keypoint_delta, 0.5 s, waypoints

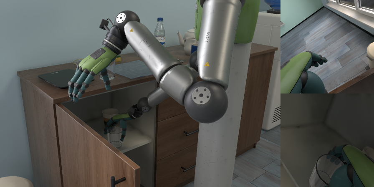R -122 717 1305, -26 95 -17, -88 -16 44, 75, tips 15 2 125, 21 93 125, 4 92 125, -12 92 122, -27 91 108. L -143 306 826, -8 99 12, 82 -1 58, 96, tips 15 12 123, 21 -104 125, 4 -107 125, -13 -107 122, -28 -104 102. Camera 1218, 0 35 93, 100 -1 0

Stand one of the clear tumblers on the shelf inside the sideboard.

R500500500518503492481496510t500485498i499511500m500514500r500515500l499513494 L500500501500500499500500497t500500500i500498499m500500500r500500500l500500500
